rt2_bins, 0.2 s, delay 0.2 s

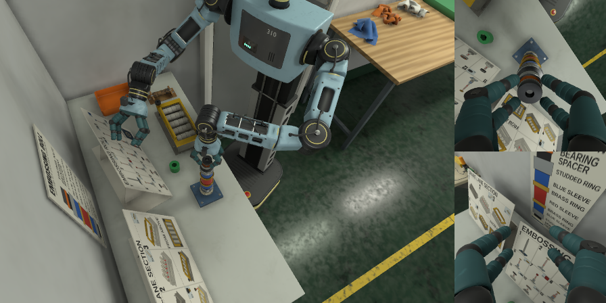R 638 -136 1127, 75 35 -56, 42 -91 0, 51, tips 19 -34 131, 19 34 131, -19 34 131, -19 -34 131. L 477 75 1037, 1 0 -100, -44 90 0, 28, tips 19 22 131, 19 -22 131, -19 -22 131, -19 22 131. Base. Camera 872 422 1893, -46 -31 -83, -64 76 7

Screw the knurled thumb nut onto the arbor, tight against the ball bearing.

0 128 128 128 128 128 128 137 128 128 128 128 128 128 128 128 128 128 128 128 128 128 128 128 129 216 191 128 128 128 128 128 128 128 128 128 128 128 128 128 128 128
